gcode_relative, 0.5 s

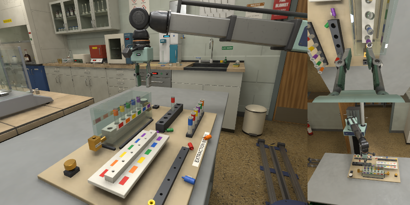R 793 329 1054, 0 0 -100, 100 2 0, 34. Base. Camera 457 888 1193, 44 -84 -32, -89 -45 -3

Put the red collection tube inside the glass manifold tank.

G91 G1 X-67.8 Y-66.0 Z-33.5
